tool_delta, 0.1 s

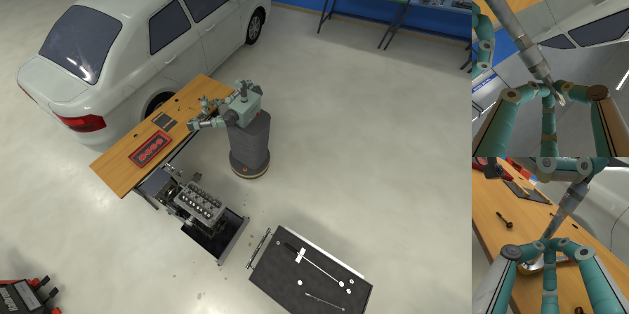R -451 1665 1686, -99 9 -5, -5 0 100, 0, tips 0 -8 147, 6 3 147, -6 3 147. L -481 1553 1674, -4 -2 100, -100 2 -4, 3, tips 0 14 145, 5 -6 143, -4 -6 145. Base. Camera 2515, -7 87 49, 100 9 0

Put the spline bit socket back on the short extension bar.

R500500500t500504498i495497497m506497497 L504500500500500500533t500469479i469520468m532522464 B500500500
